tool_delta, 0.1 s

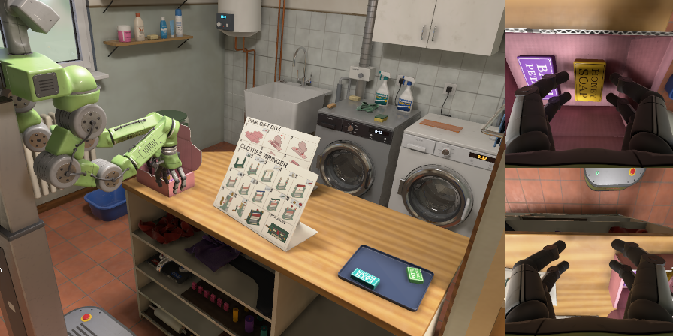R -306 781 1450, 0 100 0, -80 0 60, 67, tips 18 -42 147, 18 42 146, -18 42 146, -18 -42 147. L -409 844 1696, 0 100 0, -77 0 63, 59, tips 18 38 146, 18 -37 146, -18 -37 146, -18 37 146. Base. Camera 1739, 2 43 90, 100 -4 0

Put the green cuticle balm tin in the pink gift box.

R501500500500500500501t500500500i500500500m500500500r500500500 L508509455500500500506t500502501i500497501m500497501r500503501 B500500500
